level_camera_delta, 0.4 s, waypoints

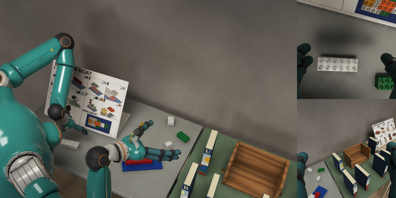R 96 903 787, 81 21 54, 55 4 -84, 126, tips 0 -75 146, 12 74 147, -12 74 147. L -289 1358 1211, 16 92 37, 97 -9 -21, 116, tips 0 67 145, 12 -66 147, -12 -66 146. Base. Camera 1439, 4 68 73, 100 -6 0

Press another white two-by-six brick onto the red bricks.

R500500500500500500500 L479518471512502508499t500500500i500501500m500500500 B500500500
